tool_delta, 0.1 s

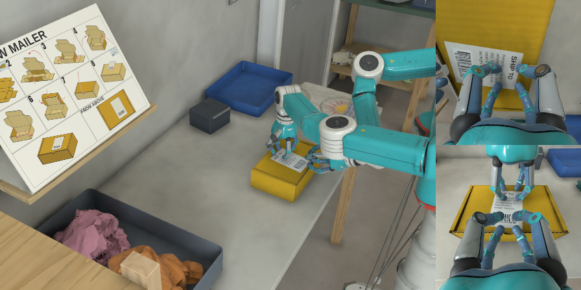R 311 965 1246, -77 42 47, 62 64 45, 24, tips 0 -18 123, 18 0 123, 0 19 123, -19 0 123. L 223 982 1307, -1 100 0, -96 -1 -28, 37, tips 0 26 123, 24 0 123, 0 -25 123, -25 0 123. Base. Camera 1868, 1 59 81, 100 -1 0

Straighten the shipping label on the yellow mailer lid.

R500500501500500500500t500500500i500500500m500500500r500500500 L503501508501501495504t500504501i500500500m500500500r490500503
